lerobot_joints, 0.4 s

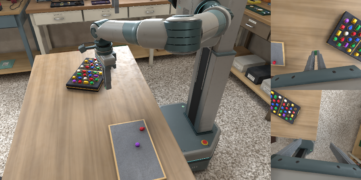R joints 121 52 -94 122 -63 97 -108, 460 -248 259, 0 0 -100, 0 -100 0, 128. L joints 108 49 -113 109 -82 78 71, 576 283 71, 0 0 -100, 25 -97 0, 11. Torso joints 663. Base. Camera 616 1064 629, -17 -78 -60, -98 21 0
{"right_j1.pos": 120.7, "right_j2.pos": 51.5, "right_j3.pos": -94.1, "right_j4.pos": 122.2, "right_j5.pos": -63.3, "right_j6.pos": 96.7, "right_j7.pos": -108.4, "right_grip.pos": 100, "left_j1.pos": 107.8, "left_j2.pos": 48.5, "left_j3.pos": -112.8, "left_j4.pos": 108.6, "left_j5.pos": -81.8, "left_j6.pos": 77.8, "left_j7.pos": 71.3, "left_grip.pos": 8, "t1.pos": 662.7, "forward.pos": 0.0, "left.pos": 0.0, "turn_left.pos": 0.0}

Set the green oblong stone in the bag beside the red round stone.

{"right_j1.pos": 120.8, "right_j2.pos": 51.6, "right_j3.pos": -94.1, "right_j4.pos": 122.3, "right_j5.pos": -63.2, "right_j6.pos": 96.7, "right_j7.pos": -108.4, "right_grip.pos": 100, "left_j1.pos": 104.2, "left_j2.pos": 31.9, "left_j3.pos": -108.8, "left_j4.pos": 99.2, "left_j5.pos": -79.6, "left_j6.pos": 77.2, "left_j7.pos": 62.2, "left_grip.pos": 0, "t1.pos": 662.6, "forward.pos": 0.0, "left.pos": -0.1, "turn_left.pos": 0.0}
